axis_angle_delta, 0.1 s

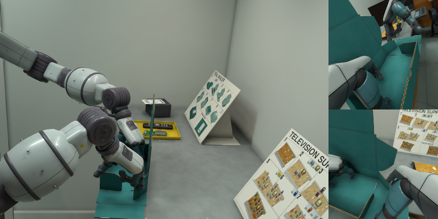R 614 -173 891, -14 44 -89, 94 -22 -26, 86, tips 22 -14 152, 21 130 153, 8 54 93. L 678 25 842, -2 -2 -100, -56 83 -1, 37, tips 22 -18 153, 21 -98 154, 9 -54 91. Base. Camera 461 -1100 1439, 27 91 -31, 96 -26 8

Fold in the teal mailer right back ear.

right position: -1.2 2.4 0.6; rotation: -0.41 0.87 0.26 8.5; gripper: 8.5; thumb: 0.0 0.0 0.0; index: 0.0 0.0 0.0; middle: 0.0 0.0 0.0
left position: -0.2 0.3 -1.9; rotation: 0.80 0.60 -0.01 1.7; gripper: 3.8; thumb: 0.0 0.1 0.0; index: 0.1 0.0 0.0; middle: 0.0 0.0 0.0
base: 0.0 0.0 0.0
